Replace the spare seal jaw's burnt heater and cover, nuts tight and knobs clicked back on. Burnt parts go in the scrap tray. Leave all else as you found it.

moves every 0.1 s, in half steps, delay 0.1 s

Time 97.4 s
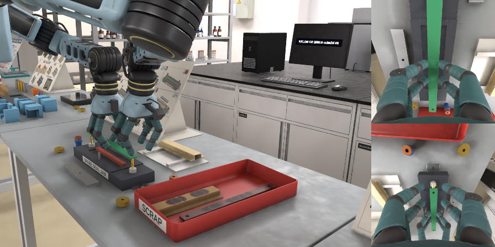C515 R473566448487598517422500438032t519476631i519524631m481524631r481476631e496495366 L451575476500600500578500563015t518516630i519485630m481485631r481516631e395508527

L497512500
L497512500
L497512500
L497514500
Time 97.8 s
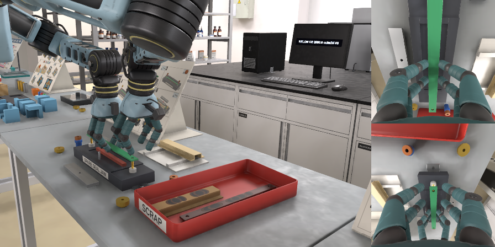C515 R473566448487598517422500438032t519476631i519524631m481524631r481476631e496495366 L451577476500600499578500563015t518516630i519485630m481485631r481516631e395508527

L498514499
L498514499
L498512499
L497512500
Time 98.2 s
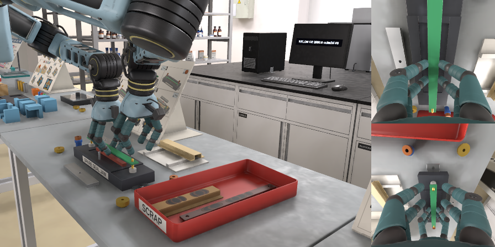C515 R473566448487598517422500438032t519476631i519524631m481524631r481476631e496495366 L451579476500600499578500563015t518516630i519485630m481485631r481516631e395509526

L497512500
L497512500
L497514500
hold
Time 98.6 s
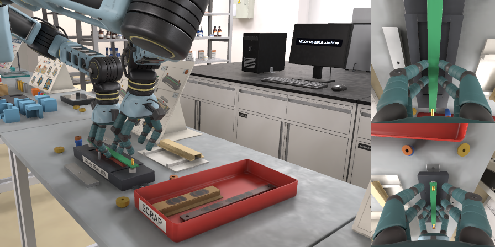C515 R473566448487598517422500438032t519476631i519524631m481524631r481476631e496495366 L451581476500600499578500563015t518516630i519485630m481485631r481516631e395510526

L497506500
L497502500
hold
hold
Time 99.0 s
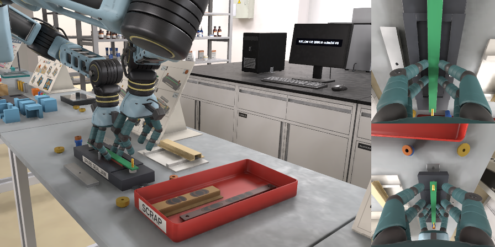C515 R473566448487598517422500438032t519476631i519524631m481524631r481476631e496495366 L451582476500600499578500563015t518516630i519485630m481485631r481516631e395511525

R500500500t500501500i500499500m500499500r500501500 L497500500500502500500t500495499i500509497m500510497r500490497
R504502501 Lt500499500i500499500m500499500r500499500
R510506500 Lt500502500i500498500m500498500r500502500
R516508500498500499500 L497498500t500504500i500496500m500496500r500504500
R521512499497500497500 L496486499t500505500i500496500m500496500r500504500
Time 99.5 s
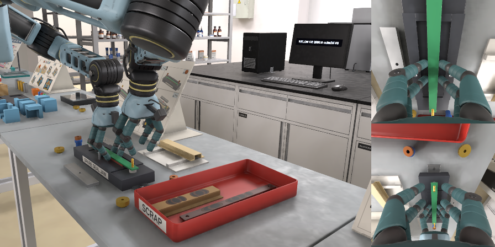C515 R475567448487598516422500438030t519477631i519524631m481523631r481477631e496495366 L451582476500600499578500562019t518518630i519483631m481483631r481518631e395511525

R528514497495500496500 L496470502t500503500
R535518498494500495500 L491456508i500496500m500496500r500503500
R542522498492500494500 L482450519t500501500
R547524499491500492500e506498521 L462460544r500502500
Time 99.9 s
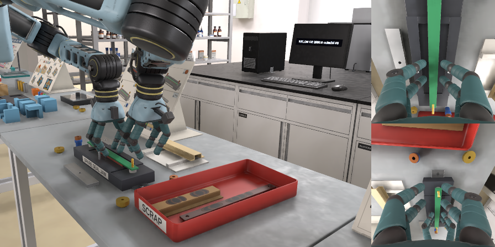C515 R479570448488598514422500438030t519477631i519524631m481523631r481477631e496495367 L450578476500600499578500562026t518521630i519479631m481479631r481521631e394509526

R550526499489500491500 L441476570498500499500
R547526499490500490500 L422490596497500497500t500501500i500499500m500499500
R544524500490500490500 L409500609495500496500e378464568
R538522497 L403506617495500496500
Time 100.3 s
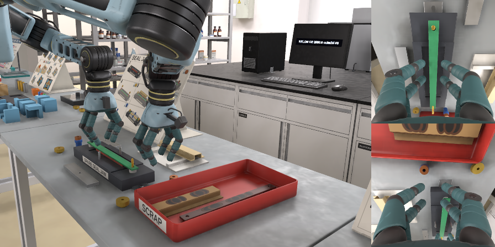C515 R487574448492599509422500437030t519477631i519524631m481523631r481477631e496495370 L442574486502600498578500562029t518522630i519477631m481477631r481523631e385506534

R532520498495500493500 L402508618495500496500
R523518498 L403508617494500498500
R514518499 L407510612
R507514498498500499500 L418512598
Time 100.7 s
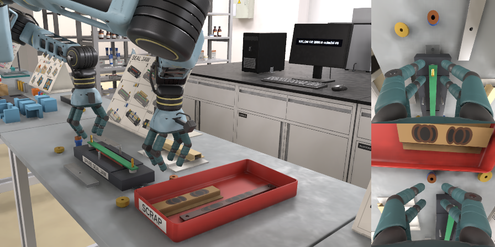C515 R492577447495600506422500438030t519477631i519524631m481523631r481477631e497496372 L426576507504600495578500562029t518523631i519477631m481477631r481523631e359498543

R503512500 L433516580498500499500
R501510498 L457518550
L476518527
L490514510
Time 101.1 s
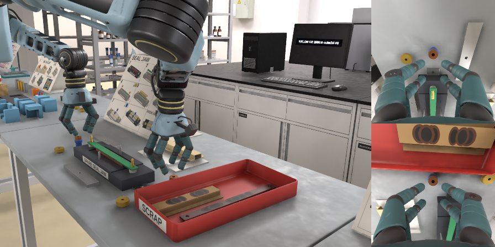C515 R492579447495600506422500437030t519477631i519524631m481523631r481477631e497497372 L418578516505600494578500562029t518523631i519477631m481477631r481523631e349495543

R498502499
hold
hold
hold
R500514497 L497514500
